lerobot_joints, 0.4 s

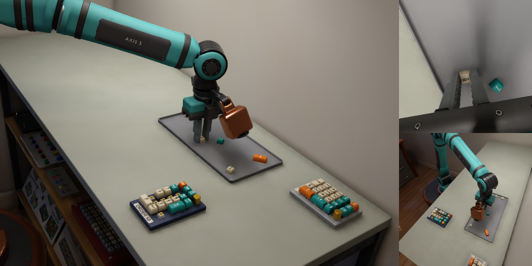R joints 22 10 96 0 74 65, 703 -257 19, 0 0 -100, 100 5 0, 17. Camera 138 -1164 658, 45 73 -51, 87 -48 8
{"j1.pos": 21.9, "j2.pos": 10.2, "j3.pos": 96.2, "j4.pos": 0.1, "j5.pos": 73.5, "j6.pos": 65.3, "grip.pos": 15}

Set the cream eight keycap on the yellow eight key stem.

{"j1.pos": 22.0, "j2.pos": 9.9, "j3.pos": 95.0, "j4.pos": 0.2, "j5.pos": 75.2, "j6.pos": 64.7, "grip.pos": 0}
